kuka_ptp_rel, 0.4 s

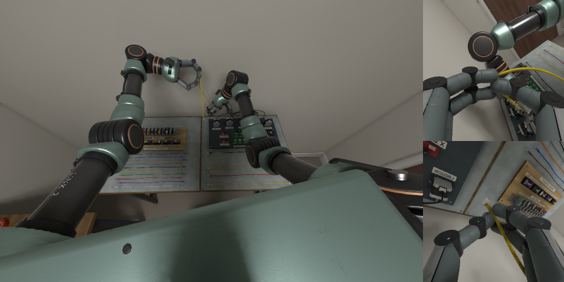R joints 37 -1 70 26 -96 -108, 633 -130 225, 14 44 -89, -42 84 35, 0, tips 0 -6 146, 12 6 147, -12 3 146. L joints 62 -10 38 70 -100 -31, 621 -85 454, -25 -93 -28, -70 38 -61, 0, tips 0 5 129, 12 -3 130, -12 -3 130. Torso joints 889. Base. Camera 122 -15 812, 49 -11 -86, -22 -98 0

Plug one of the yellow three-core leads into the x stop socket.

R: PTP_REL {A1 -6.04, A2 2.26, A3 8.65, A4 -0.90, A5 2.37, A6 11.97}
L: PTP_REL {A1 -2.97, A2 0.00, A3 2.10, A4 -0.51, A5 1.13, A6 -0.38}
L: GRIP(0.5)
